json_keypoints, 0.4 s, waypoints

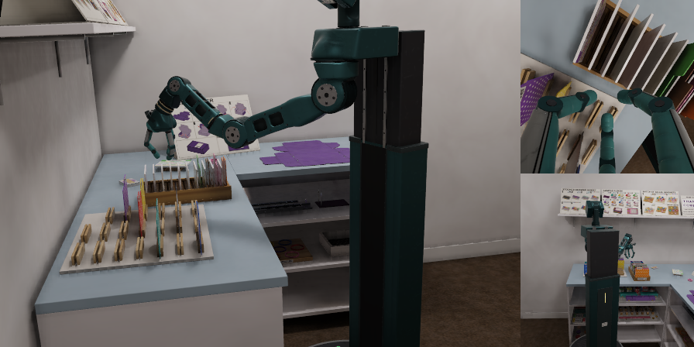R 400 -531 190, -8 -15 -98, -93 38 2, 34, tips 0 -25 152, 22 12 153, -22 12 152. Base. Camera 1033 1245 603, -48 -84 -26, -86 50 -4
{"arm": {"points": [409.4, -513.0, 308.6, 424.4, -541.5, 189.9, 374.8, -521.4, 190.9], "thumb": [0.0, -25.3, 152.2], "index": [21.6, 12.5, 152.6], "middle": [-21.6, 12.5, 152.4]}, "base": [0.0, 0.0, 0.000]}

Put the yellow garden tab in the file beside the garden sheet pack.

{"arm": {"points": [526.5, -414.0, 295.4, 543.4, -443.1, 177.2, 493.6, -424.2, 177.4], "thumb": [0.0, -24.4, 152.2], "index": [20.1, 11.7, 152.6], "middle": [-20.6, 12.0, 152.4]}, "base": [0.1, 0.0, -0.001]}
